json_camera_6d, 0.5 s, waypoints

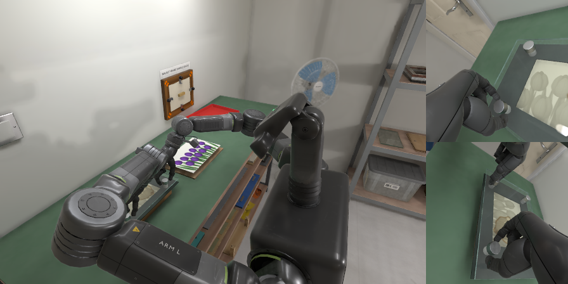R -185 146 893, -1 86 50, -75 33 -58, 17, tips 16 25 124, 15 68 125, 7 45 63, -10 42 56, -22 42 51. L -279 233 738, -1 87 50, 90 -21 39, 17, tips 14 -25 124, 15 -69 125, 7 -44 64, -10 -42 57, -22 -41 51. Base. Camera 652, 1 -87 -50
{"right": {"position": [-0.185, 0.146, 0.893], "rotation": [0.665, 0.379, -0.644, -0.747, 0.330, -0.578], "gripper": 0.017, "thumb": [0.016, 0.025, 0.124], "index": [0.015, 0.068, 0.125], "middle": [0.007, 0.045, 0.063], "ring": [-0.010, 0.042, 0.056], "little": [-0.022, 0.042, 0.051]}, "left": {"position": [-0.279, 0.233, 0.738], "rotation": [-0.446, -0.448, 0.775, 0.895, -0.214, 0.391], "gripper": 0.017, "thumb": [0.014, -0.025, 0.124], "index": [0.015, -0.069, 0.125], "middle": [0.007, -0.044, 0.064], "ring": [-0.010, -0.042, 0.057], "little": [-0.022, -0.041, 0.051]}, "base": [0.000, 0.000, 0.000]}

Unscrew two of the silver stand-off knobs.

{"right": {"position": [-0.185, 0.146, 0.892], "rotation": [-0.181, 0.489, -0.853, -0.983, -0.094, 0.155], "gripper": 0.018, "thumb": [0.015, 0.023, 0.124], "index": [0.015, 0.070, 0.125], "middle": [0.007, 0.044, 0.071], "ring": [-0.010, 0.040, 0.062], "little": [-0.022, 0.040, 0.058]}, "left": {"position": [-0.279, 0.233, 0.739], "rotation": [0.428, -0.444, 0.787, 0.904, 0.219, -0.368], "gripper": 0.019, "thumb": [0.015, -0.024, 0.124], "index": [0.015, -0.069, 0.125], "middle": [0.007, -0.044, 0.071], "ring": [-0.010, -0.041, 0.064], "little": [-0.021, -0.039, 0.059]}, "base": [0.000, 0.000, 0.000]}
